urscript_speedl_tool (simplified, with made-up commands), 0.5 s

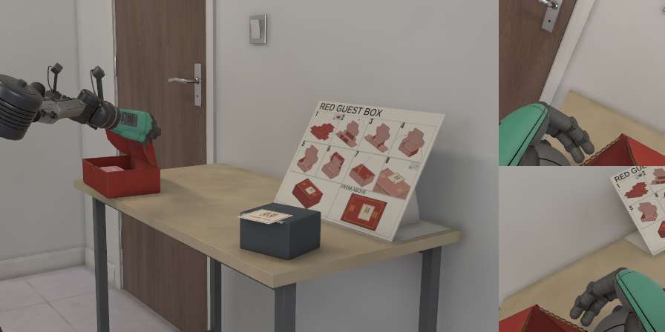R -274 225 1679, 0 50 87, 100 0 1, 16, tips 15 31 124, 24 62 125, 6 63 125, -10 40 66, -22 39 60. L -415 226 1916, 78 48 -40, -46 0 -89, 11, tips 15 -33 125, 24 -60 125, 6 -59 126, -10 -40 66, -21 -39 60. Base. Camera 1146, 0 18 98, 100 -1 0

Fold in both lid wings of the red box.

right: speedl(in_tool([0.000, 0.002, 0.009, 0.00, 0.00, 0.00]), a=5)
right: rq_move(252)
right: set_thumb([0.001, 0.015, 0.000])
right: set_index([0.000, -0.015, 0.000])
right: set_middle([0.000, -0.013, 0.000])
right: set_ring([0.000, 0.000, 0.000])
right: set_little([0.000, 0.000, 0.000])
left: speedl(in_tool([-0.002, 0.000, 0.010, 0.00, 0.00, 0.00]), a=5)
left: rq_move(255)
left: set_thumb([0.002, -0.014, -0.003])
left: set_index([0.000, 0.009, -0.001])
left: set_middle([0.000, 0.011, -0.003])
left: set_ring([0.000, 0.000, 0.000])
left: set_little([0.000, 0.000, 0.000])
set_base([0.000, 0.000, 0.000])
